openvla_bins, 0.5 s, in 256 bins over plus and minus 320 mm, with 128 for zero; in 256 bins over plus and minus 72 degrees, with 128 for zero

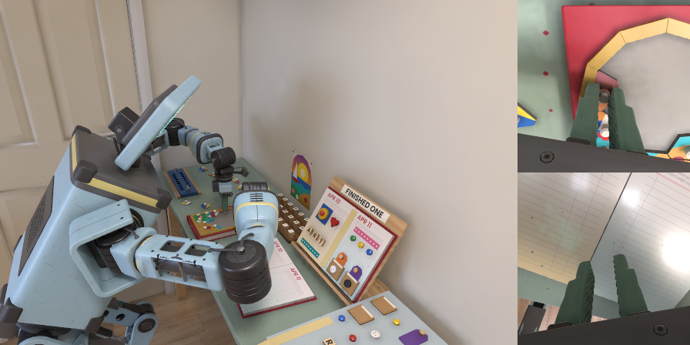R -12 247 1092, -1 90 43, 83 24 -50, 21. L -131 135 1420, -1 91 42, 20 41 -89, 11. Base. Camera 769, 1 -91 -42

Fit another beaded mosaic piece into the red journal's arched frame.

128 128 128 128 128 128 48 128 128 128 129 128 128 61 128 128 128
